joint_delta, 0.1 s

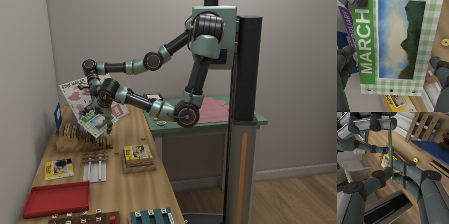R joints 48 -12 41 42 -105 65, 551 49 210, -37 69 -62, 48 -43 -77, 0, tips 0 -8 145, 12 7 146, -12 6 147. L joints 8 3 104 33 -84 -19, 544 135 169, 41 -50 -76, -78 24 -58, 119, tips 0 68 145, 12 -67 147, -12 -67 147. Torso joints 824. Base. Camera 132 1413 668, 7 -94 -33, -100 -7 -1

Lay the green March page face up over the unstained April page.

R500500499501500500501t500515493i500489495m500487494 L500500500500500500485t500494500i500510500m500510500 B500500500
